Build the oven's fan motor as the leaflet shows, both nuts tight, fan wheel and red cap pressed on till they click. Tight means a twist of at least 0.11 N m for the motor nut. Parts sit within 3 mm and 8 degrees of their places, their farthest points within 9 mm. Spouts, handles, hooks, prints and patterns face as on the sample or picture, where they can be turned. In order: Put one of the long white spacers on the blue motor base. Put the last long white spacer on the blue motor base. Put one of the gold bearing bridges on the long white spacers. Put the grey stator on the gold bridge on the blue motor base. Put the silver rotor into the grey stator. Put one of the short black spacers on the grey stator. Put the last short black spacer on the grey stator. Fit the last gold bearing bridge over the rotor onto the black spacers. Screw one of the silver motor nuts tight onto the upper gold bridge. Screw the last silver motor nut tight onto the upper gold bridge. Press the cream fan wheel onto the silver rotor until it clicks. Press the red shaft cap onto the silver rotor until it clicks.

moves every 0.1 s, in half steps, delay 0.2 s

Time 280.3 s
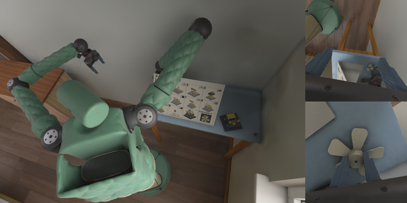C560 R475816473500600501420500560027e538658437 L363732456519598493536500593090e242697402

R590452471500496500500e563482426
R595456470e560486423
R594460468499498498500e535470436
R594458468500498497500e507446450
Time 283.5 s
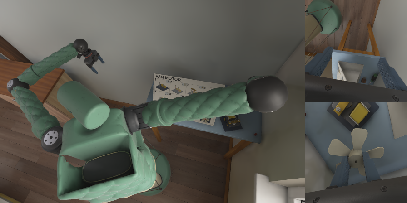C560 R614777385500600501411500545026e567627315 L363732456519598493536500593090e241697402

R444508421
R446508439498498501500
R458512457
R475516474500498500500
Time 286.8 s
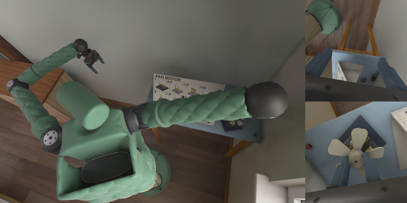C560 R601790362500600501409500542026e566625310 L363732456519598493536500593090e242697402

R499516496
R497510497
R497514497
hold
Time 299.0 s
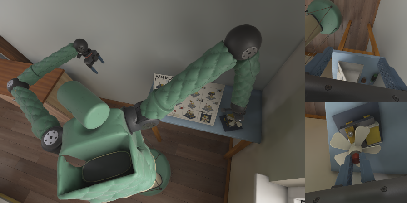C560 R601790362521598501495500600015e558614361 L363731456519598493536500593090e241697402

hold
hold
hold
R499484496
R499470496
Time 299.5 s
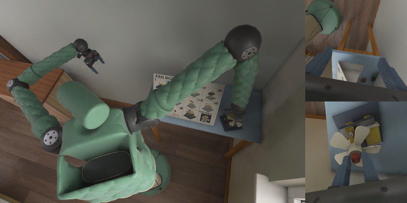C560 R601790362521598501495500600023e558615361 L363732456519598493536500593090e242697402

R497446497
R497432497500500500537
R499428496
R499438496
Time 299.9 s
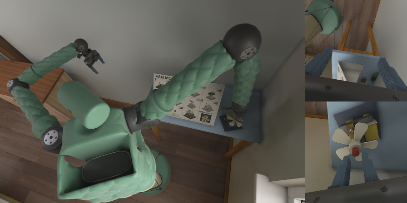C560 R601783362521598501495500600023e555610357 L363732456519598493536500593090e241697402

R499458498
R500474500
R500490500
R502494499
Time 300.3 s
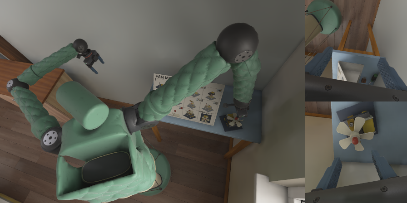C560 R601772362521598501495500600060e547601348 L363731456519598493536500593090e242697402

hold
hold
hold
hold
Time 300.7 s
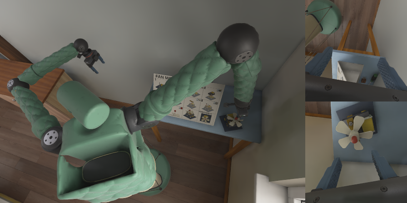C560 R601772362521598501495500600060e547600346 L363732456519598493536500593090e242697402

R496496495
hold
hold
hold
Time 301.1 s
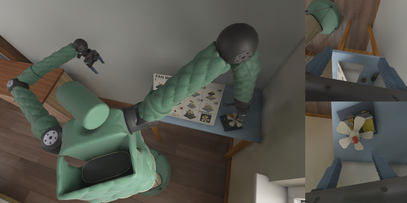C560 R601771362521598501495500600060e546600346 L363731456519598493536500593090e242697402

hold
hold
hold
hold
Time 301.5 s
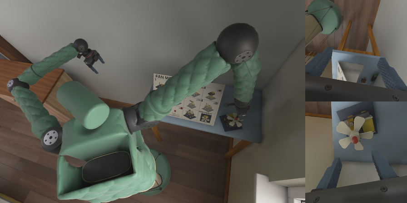C560 R601772362521598501495500600060e546600346 L363732456519598493536500593090e242697402

hold
hold
hold
hold
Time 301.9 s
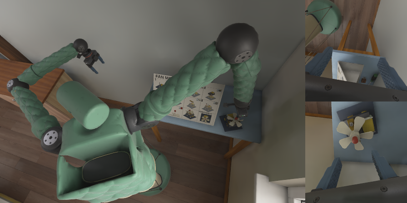C560 R601772362521598501495500600060e546600346 L363732456519598493536500593090e242697402

hold
hold
hold
hold
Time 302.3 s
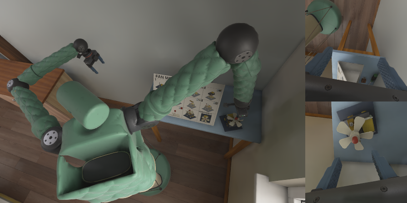C560 R601772362521598501495500600060e546600346 L363732456519598493536500593090e242697402

done
